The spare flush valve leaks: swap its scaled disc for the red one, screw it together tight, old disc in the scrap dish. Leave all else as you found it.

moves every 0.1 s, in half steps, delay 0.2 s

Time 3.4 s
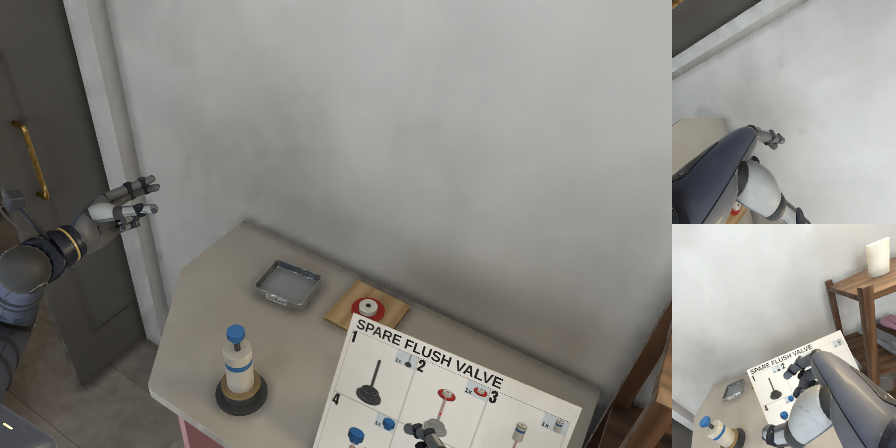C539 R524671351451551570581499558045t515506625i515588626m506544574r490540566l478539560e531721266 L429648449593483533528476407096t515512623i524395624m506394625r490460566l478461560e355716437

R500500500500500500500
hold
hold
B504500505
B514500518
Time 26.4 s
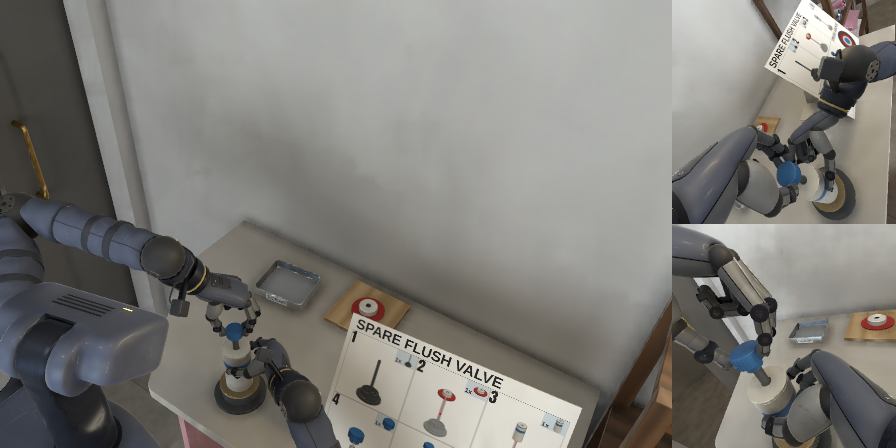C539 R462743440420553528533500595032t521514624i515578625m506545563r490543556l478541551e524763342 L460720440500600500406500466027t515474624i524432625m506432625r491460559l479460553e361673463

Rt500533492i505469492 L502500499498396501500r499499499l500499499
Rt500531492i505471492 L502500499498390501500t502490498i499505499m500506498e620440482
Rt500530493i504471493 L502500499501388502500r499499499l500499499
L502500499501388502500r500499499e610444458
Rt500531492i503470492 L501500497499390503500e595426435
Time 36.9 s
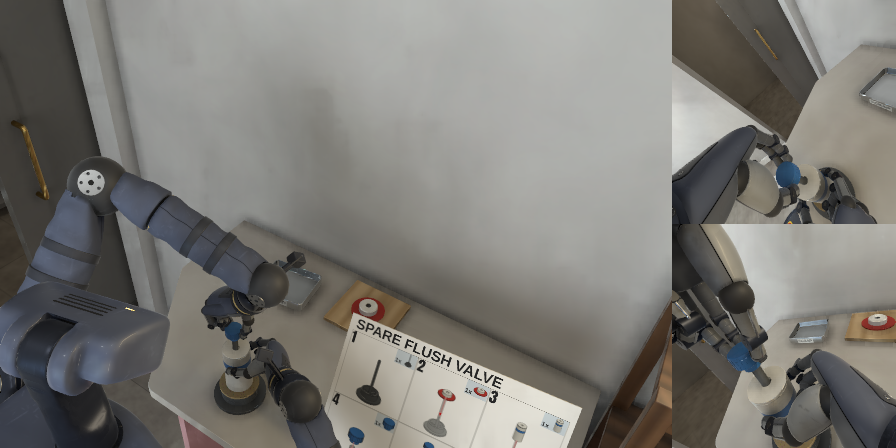C539 R462743440420553528532500595032t521514624i515577625m506545563r490543556l478541551e524763342 L460719440500600501581501441029t516475624i524432625m507430625r491459556l478458551e412639442

L500502500500590500500t499507500i500492500m500494500r500502503l500500503
L498500501500608500500r499501506l500502505e437496519
L498500501500610500500i500496500r499501505l500501503
L498500501500610500500t500502500l501502505
L498500501500610500500m500499500r500499504e394532537
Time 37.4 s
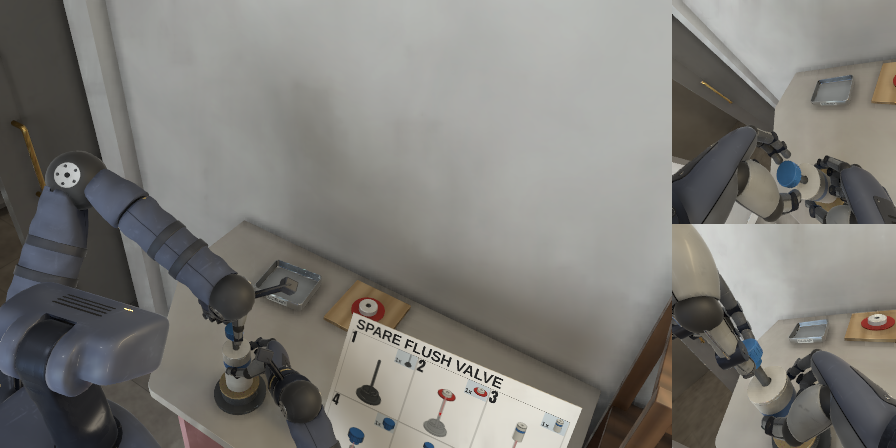C539 R462743440420553528533500595032t521514624i515578625m506545563r490543556l478541551e524763342 L460719440500600500527500404044t515482624i524423625m507424625r490460560l478459555e403638445

L498500501500610500500
L498500501500608500500l500500502
L499500503500602500500r500500502e390568525
L499500503497596499500t500499500i500501500m500501500
L501500502497588499500t500496500i500502500m500502499
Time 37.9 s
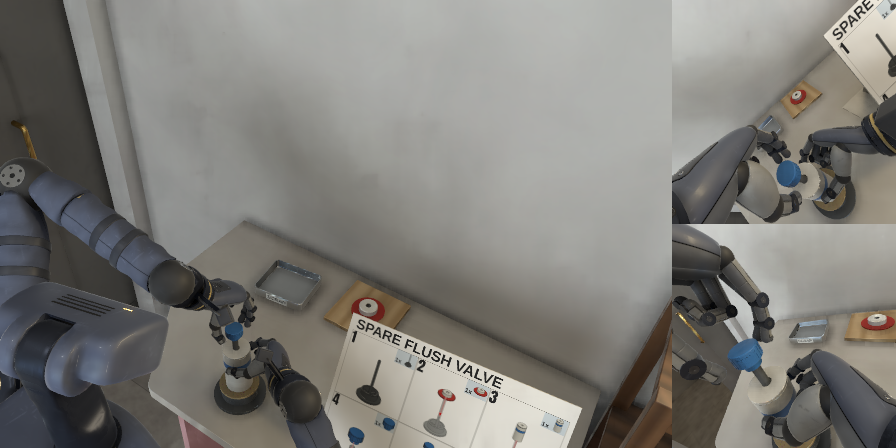C539 R462743440420553528533500595032t521514624i515578625m506545563r490543556l478541551e524763342 L460719439499600501431500427046t515483624i524423625m507423625r490459565l479461559e375649455

L501500504499582498500t501488498i499506499m500506498r500500498l500500498e453550509
L501500504499580498500t500495500i499503500m500503500r500500499l501500500e470550512
L503500501498580501500t500502501i500499500m500500501r500500501e490572526
L503502501498582501500l500500501e509590535
L501502504500586500500r500500501e528592535
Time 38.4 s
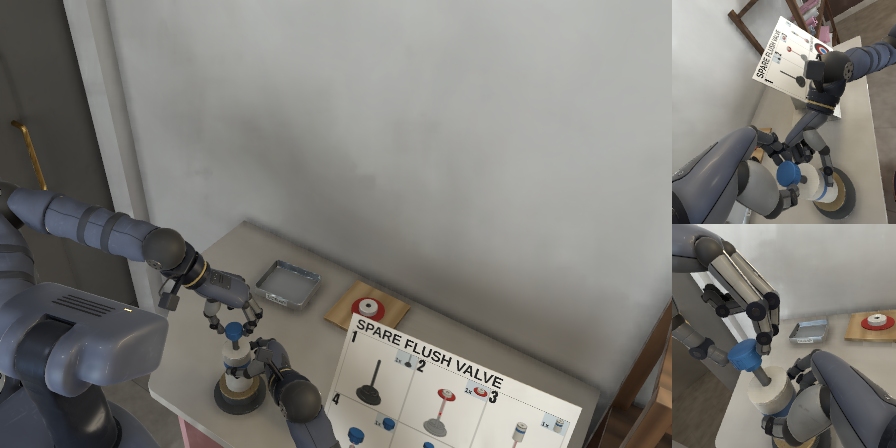C539 R462743440420553528533500595032t521514624i515578625m506545563r490543556l478541551e524763342 L460719440500600501400500500034t516476623i523427625m507427625r490460565l479461559e358664458

L499502504500596500500t500502500
L501502502498592501500t500494500i500505500m500505500
L502500499498556501500
L502500499500516500500m500506500
Lt500497500i500505500m500504500
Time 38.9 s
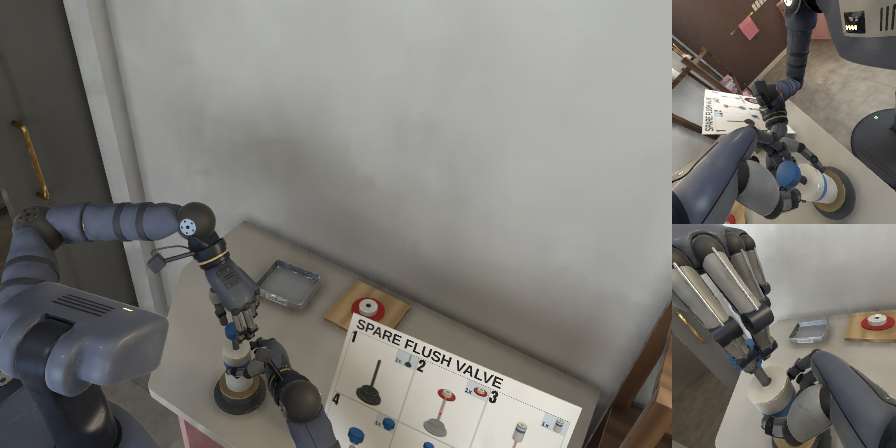C539 R462743440420553528533500595032t521514624i515577625m506545563r490543556l478541551e524763342 L460719440500600500430500572037t515479625i524427625m507427626r490460566l478461559e367683467

Lt500494499i500502500m500502499r500500499
Lt501483495i499507498m499507497r500500497l501500498
Lt502480494i499507498m499509496
L500500500500490500500t501484495i499505498m500507497r500500497l501500497
L503498501500452500500t501484496i499507499m500509498r500500497
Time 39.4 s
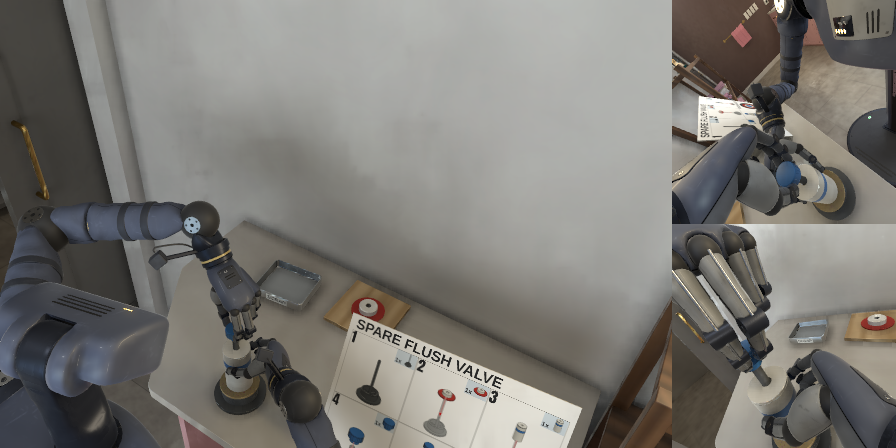C539 R462743440420553528533500595032t521514624i515578625m506545563r490543556l478541551e524763342 L460719440500600500432500573027t515474624i524432625m506431625r490460564l479461558e369684467

L503498501500416500500t501485496r500500497l501500498e450468481
L500498500500406500500t501483495i499508498m500510497r500500497l500500498
L499500498499410498500t501484496i499507498m500509497r500500497l500500498e470460480
L502500499499414498500t501486496m500508497l500500498
L502498499500416500500i499506499r500499497l500499498
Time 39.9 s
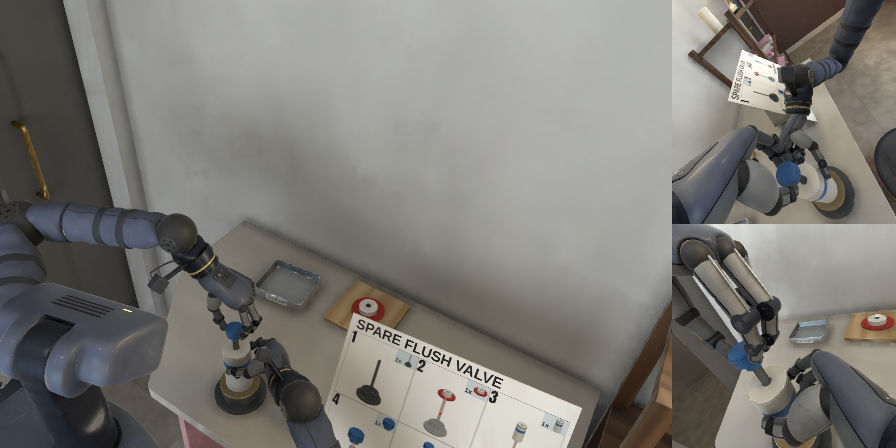C539 R462743440420553528533500595032t521514624i515578625m506545563r490543556l478541551e524763343 L460719440500600500403500522027t515473624i524432625m506431625r490460560l479460555e360678464

L502500499500414500500l500499498
L502500499500410500500l500499498e549440495
L502498499500406500500e570426490
L502498499500400500500t501487497r499499499l500499499
L503500501500394500500e612432482
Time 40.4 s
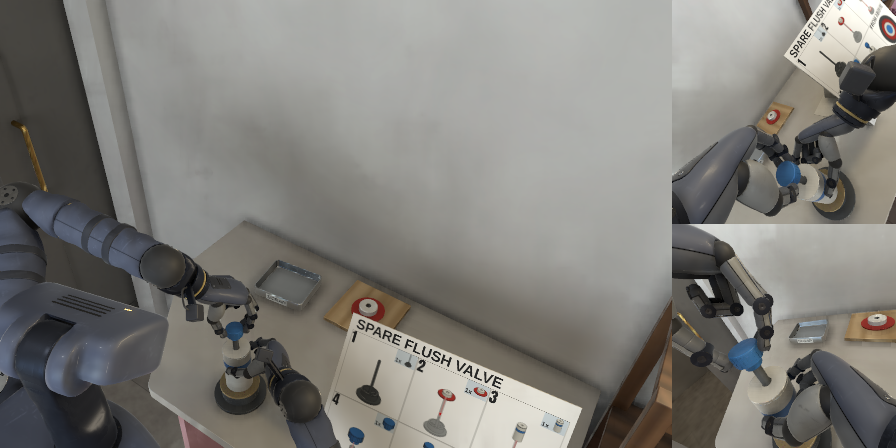C539 R462743440420553528533500595032t521514624i515578625m506545563r490543556l478541551e524763342 L460719440500600500417500444027t515473624i524432625m506431625r491459557l479459552e364666462

L503500501499390503500i499506499m500507498r499499499
L502500499499388503500t501487497i499505499r500498499
L502500499501388502500e605454460
L500500500501388502500t501488497i499504499m500506498e590432433
L499500498498388501500t501489498e577430420
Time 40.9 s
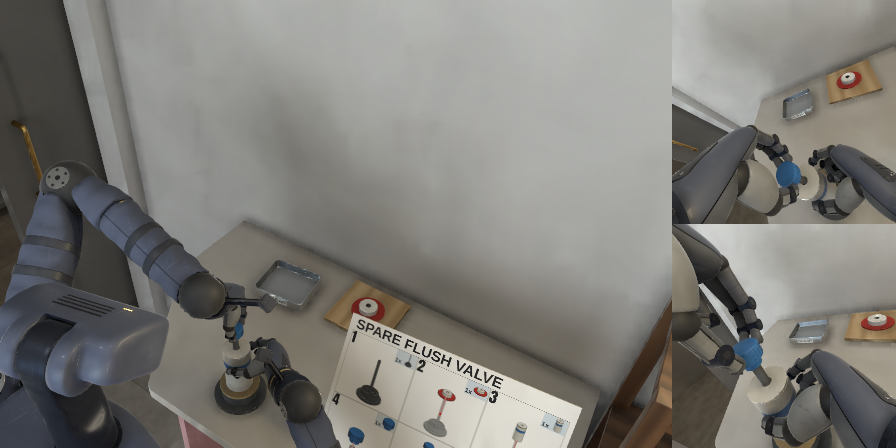C539 R462743440420553528533500595032t521514624i515578625m506545563r490543556l478541551e524763342 L461719440501600500503500400027t515474624i524432625m506431625r490457556l478458551e392650457

L500500500500390500500t501490498m500505498e563460442
L503500501500418500500t500495499i500502499m500503499
L501500502498462501500t499500500i500501500m499500500
Lt499502500i500499500m500499500
L500500500500502500500t500503500i500497500m500497500
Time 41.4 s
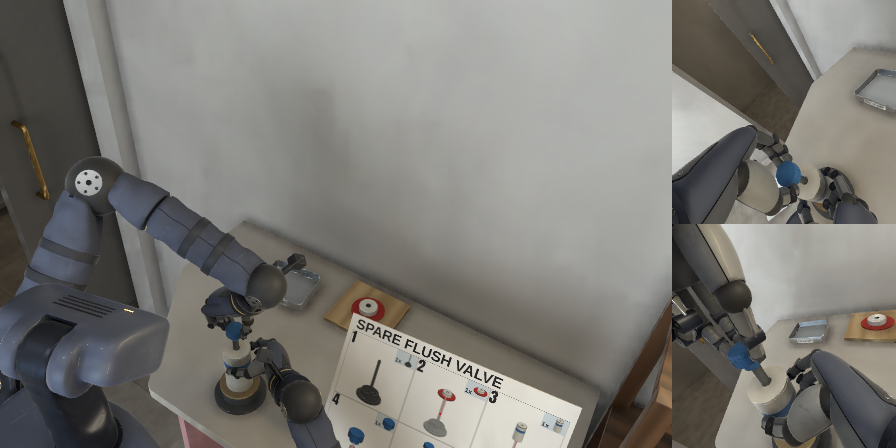C539 R462743440420553528533500595032t521514624i515578625m506545563r490543556l478541551e524763342 L461719440500600501580500440028t516474624i524431625m506431625r490457556l478458551e411638442

L500500500500530500500t500504500i500496500m501496500
L500500500500572500500t500508500i500492500m500492500r500502502l500501501
L498500501500596500500i500494500m500494500r500501504l500501503e447492513
L497500499500602500500r500502507l500501503
L497500499500604500500l501501506
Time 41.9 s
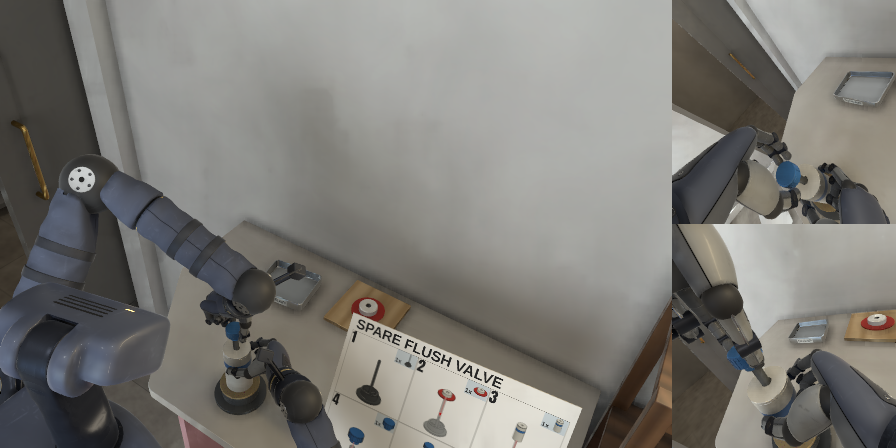C539 R462743440420553528533500595032t521514624i515578625m506545563r490543556l478541551e524763342 L461719440500600500555500417041t515481625i524425625m507425625r490458557l478459552e408638443

L500500500500604500500r500500504l500500503e408522534
L499500503500604500500r500500502l500500503
L498500501499602498500r500500502l500500502e390548536
L498500501499600498500
L498500501500600500500r500500502e397566525
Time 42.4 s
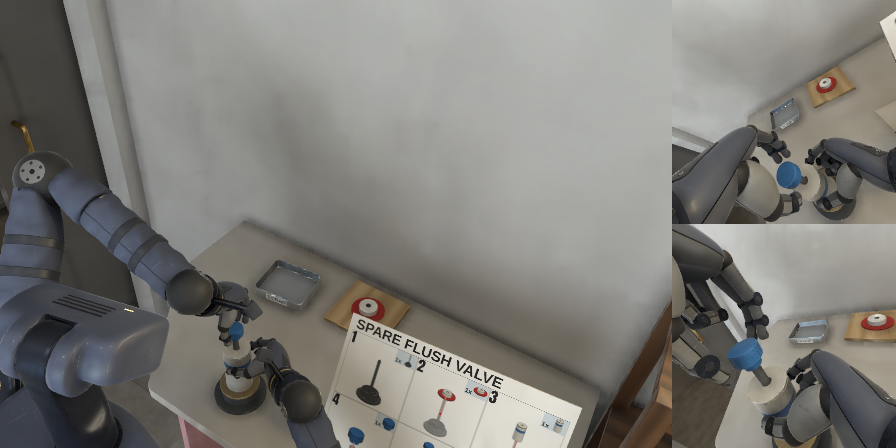C539 R462743440420553528533500595032t521514624i515578625m506545563r490543556l478541551e524763342 L460719440500600500461500408047t515484625i524423625m506422625r490459564l478460557e386643451

L499502503500596500500t500496499i500501500m500502499r500501501l501501501
L499502504498588501500t501487498i499505499m500506498r500500499l501501499
L499500504498584501500t500495500i499502500m500503500r500501500l501501501
L501500504497582499500t501487498i499507499m500506499r500500498l500500499
L503500501497580499500t499506501i500499501m500498501r500500501l500500501e490564522
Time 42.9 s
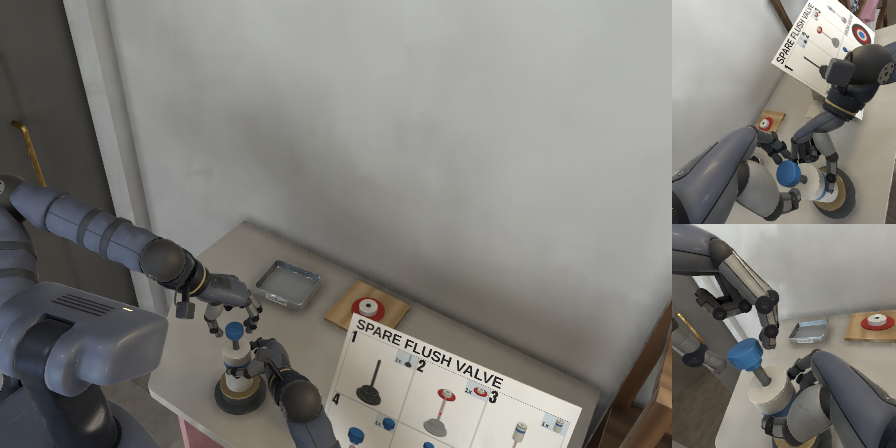C539 R462743440420553528533500594032t521514624i515578625m506545563r490543556l478541551e524763342 L460719440499600501404499473036t515477623i524426625m506426624r490459565l479461559e362659458

L503500501500582500500e512582532
L501502504500590500500t499509501e534580533
L501502504498582501500t500497500i500505500m500504500
L501500502498548501500
L499500498500518500500
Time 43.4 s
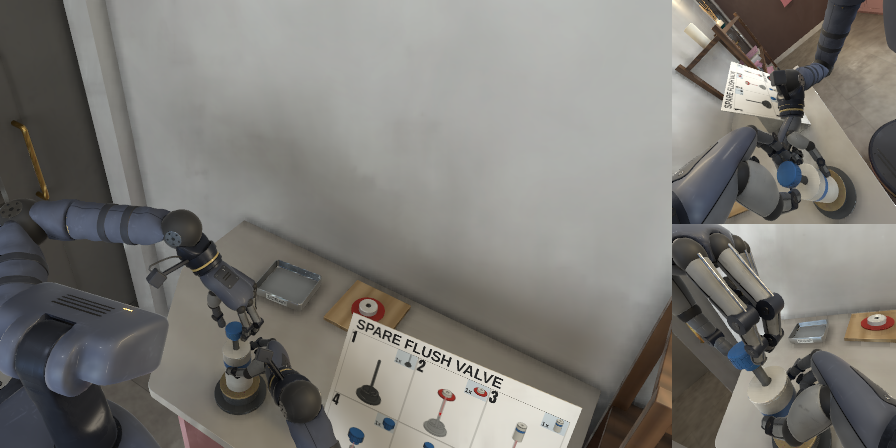C539 R462743440420553528533500594032t521514624i515577625m506545563r490543556l478541551e524763342 L460719440500600501413500549041t515481624i523425626m506425625r490460566l479461559e362678464

L499500498500502500500t500496500i500503500m500504500
L500500500500482500500t501488498i500506499m500505499r500500499l500500499
L501502502500446500500t503474492i499513496m499511496r500500497l500500498
L500500500500420500500t503472491i499514496m499512496l501500497
L499500498500414500500i498514496m499512496r500500497e473460481
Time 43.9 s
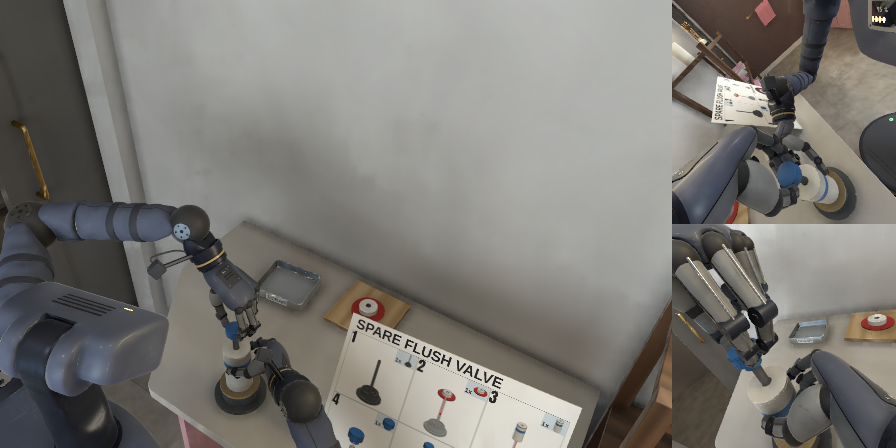C539 R462743440420553528533500595032t521514624i515578625m506545563r490543556l478541551e524763342 L460719440500600500415500552028t515474624i524432625m506431625r490460565l479461559e364680465

L499500498500416500500i498515496m500512496r500500497l501499497
L501500497500416500500t502476492i498514496
L502500499499420498500t502481494i498511497m501508497r500500497l500500498
L500496500499448498500t502485496i498508498m500506498r500500497l500500498
L500492500500480500500t502488497i499507499m500505499l500500498
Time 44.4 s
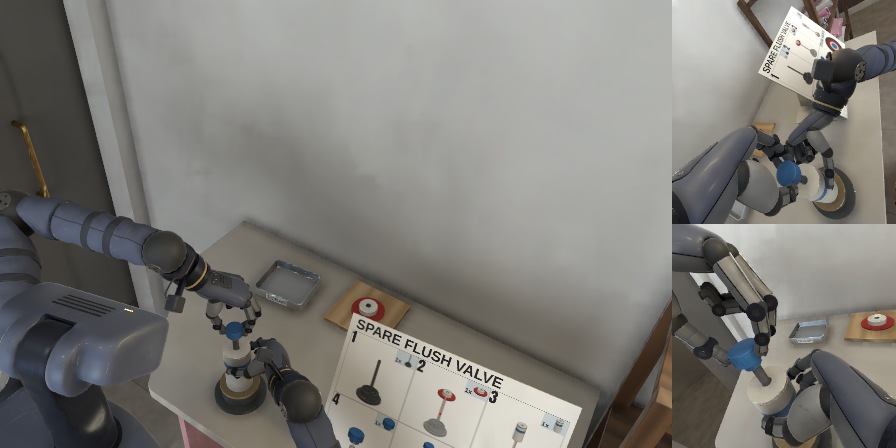C539 R462743440420553528533500595032t521514624i515578625m506545563r490543556l478541551e524763342 L460719440500600500403500476026t515473624i524433625m506432624r490460561l479460555e360671462

L500486500t502490498i499506499m500504499r500499497l500499498
L500480500t501491498i499506499m500504499e500484494
R500502500 L500472500t501493499i499505499m500503499l500499499
R500500500 L500470500t501494499i499504499r499499499l500499499
L500480500t501495499m500502499r499498500
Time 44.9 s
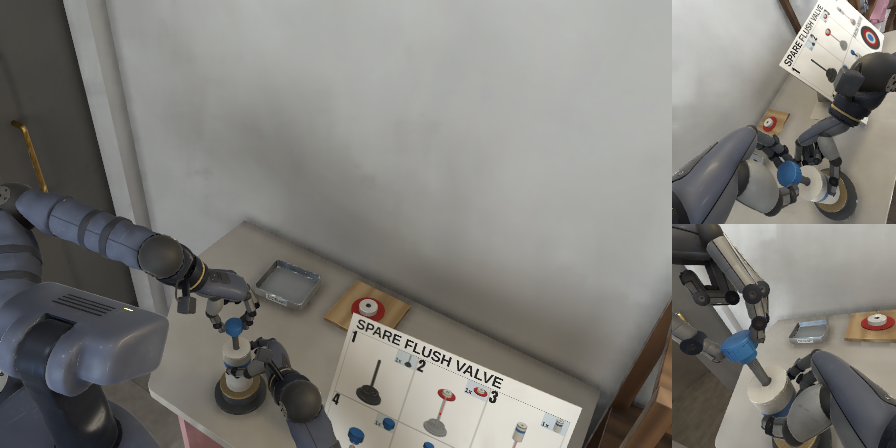C539 R462743440420553528533500595032t521514624i515578625m506545563r490543556l478541551e524763342 L460716440501600500408501461027t515474624i524432626m506432625r491459557l479460552e362666461

R500500500 L501492502r499499501l500500501
hold
R500500500 Lt500492498i499505499r500500501
Rt500530493i503472493 L498502501t501488497i499506498m500504499
R500496500t500527494i503475494 L485508524i499507498r500499499l500499499
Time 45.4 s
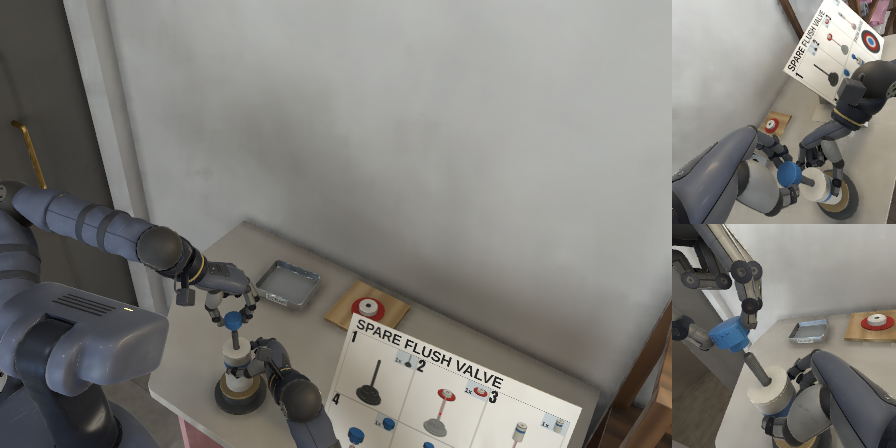C539 R462743440420553528533500595032t520514624i515578625m506545563r490543556l478541551e524762343 L460711440500600500408500461028t515475624i524432626m506432625r490458558l478459552e362664460

R500492500t500525495i503477495 L466518551500498500500t501487497m500506499
R498482501t500523496i503478496 L458544560t501485496i499509498m500507498r500499498
R498468501t500522496i503479496 L461574555502498499500
R500452500t500521496i503480496e502488531 L466592545e458550493
R502438499i503481497e504484543 L471596539t502487497i499508498m500506498e464546493
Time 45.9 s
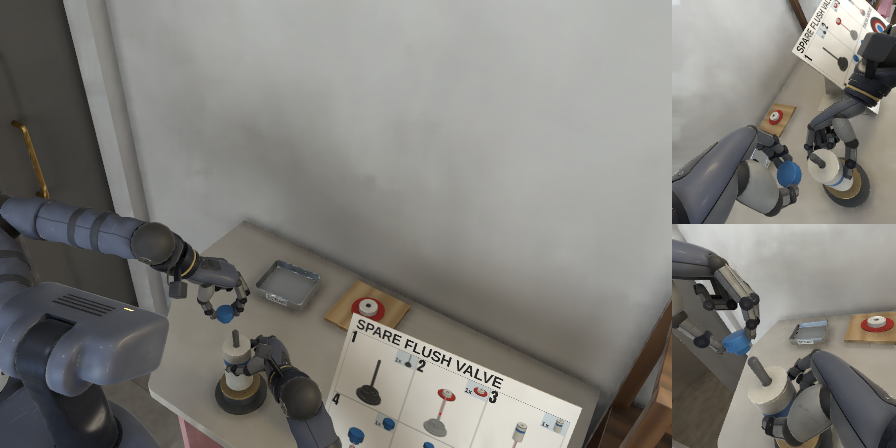C539 R462740440420553528533500594032t520514625i514578625m506545563r490543556l478541551e524762344 L453719450500600500408500460027t515474624i524432625m506432625r490457556l478458551e353671459

R502426499t500520497 L472598536t502488497i499507498m500505498e472548492
R500418500 L474598536500498500500e479546494
R498410501 L476598537t501489497e482540495
R500406500 L481598533t501488497e491532499
R502402499t500519497 L490578520500500500500t501487497e499524503
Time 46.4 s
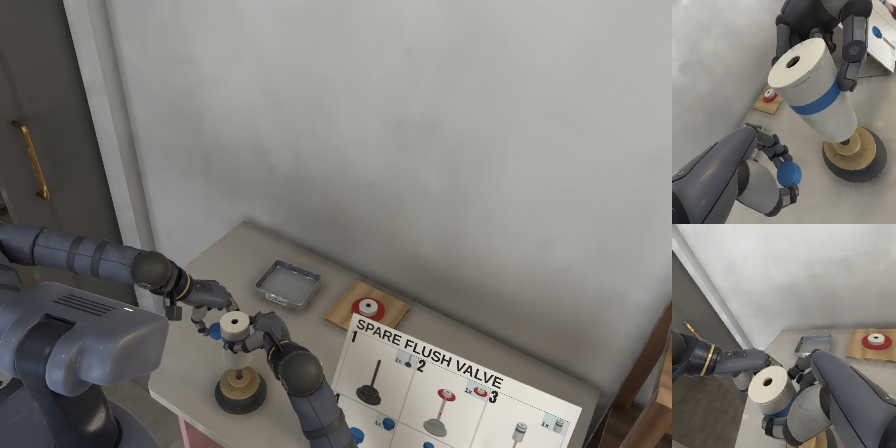C539 R462721440420553528533500594033t520514624i514578625m506545563r490543556l478541551e526756356 L446745461500600500409500459027t515474624i524433625m506432625r490457556l478458551e344685458

R503400497500498500500 L496552508t502485496i499508498m500506498e508520504
R520416483500488500500 L500534500
R541438465500478500500 L499528498500500500500
R562458450500472500500 L501520497
R569474442500472500500e536494461 L504512499t501488498i499507499m500505499
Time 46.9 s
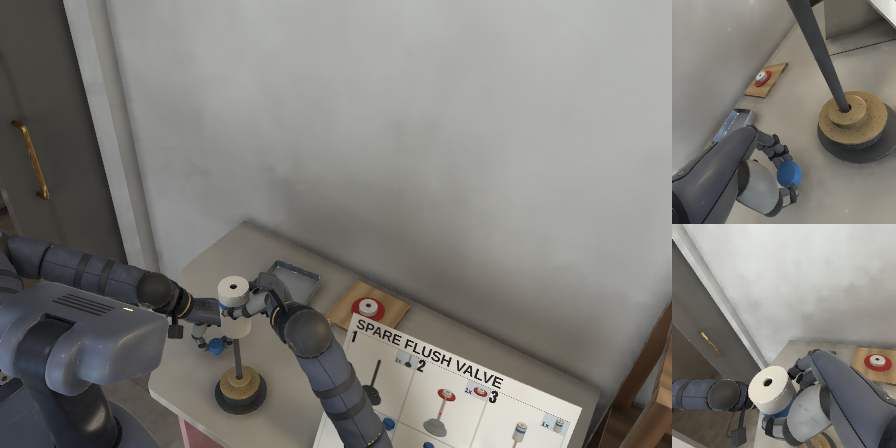C539 R465697437419553523527500596033t520514624i514578625m506545563r490543556l478541551e531740373 L443762465500600500409500459026t515474624i524433625m506432625r490457556l478458551e344691458

R568484438501472502500e528502457 L502506499t500496499i499502499m500502499
R566486438499470503500e527502460 Lt500501500i500499500m500499500
R566486443500470500500e523496467 L498498501t500502500i500498500m500498500
R562486450502472499500 L498494501t500503500i500497500m500497500
R540492468500480500500 L500490500t500504500i500496500m500496500
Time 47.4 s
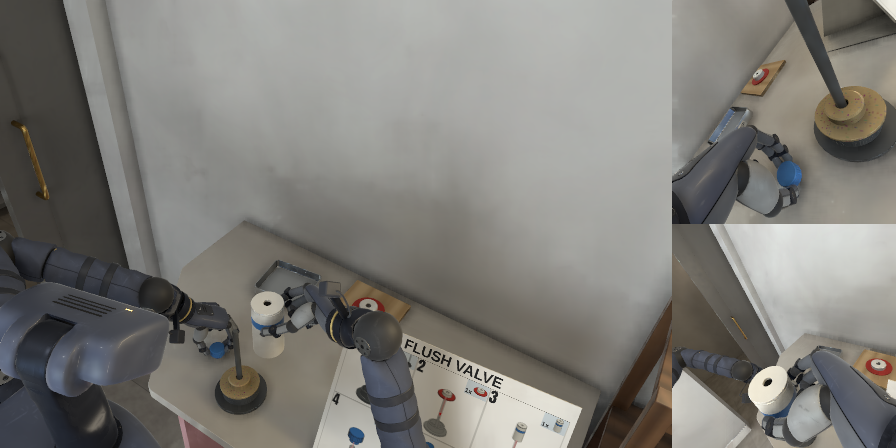C539 R483690420415553501501501600033t520514624i514578625m506545563r490543556l478541551e540737363 L444765465500600500409500459029t515476624i524431625m506431625r490457556l478458551e345692459

R515498489 L500488500t500507500i500493500m500493500r500500503l500501501
L500482500i500494500r500502506l501503503
R498502501500500500500 L500474500r500501504l501503504
L499464498r500502505l501501505
L500460500498500501500t501503500i500497500m500497500r500501504
